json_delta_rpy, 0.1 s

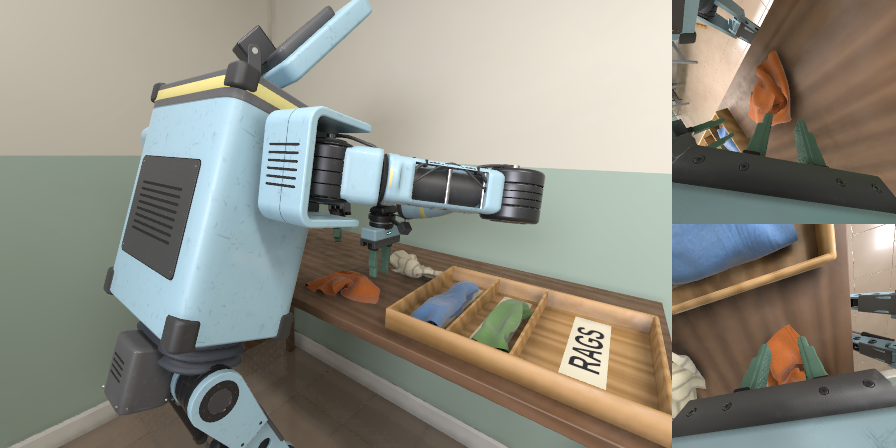R 328 -180 935, -1 0 -100, -100 5 1, 38. L 409 38 970, -39 -36 -85, 72 45 -52, 32. Base. Camera -368 -630 1246, 74 64 -22, 66 -75 2

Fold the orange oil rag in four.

{"right": {"position": {"x": -0.2, "y": 0.5, "z": -3.0}, "rotation": {"roll": 0.2, "pitch": -0.1, "yaw": 2.4}}, "left": {"position": {"x": -4.5, "y": 0.8, "z": -3.3}, "rotation": {"roll": -0.8, "pitch": 1.4, "yaw": 3.1}, "grip": 0.28}}
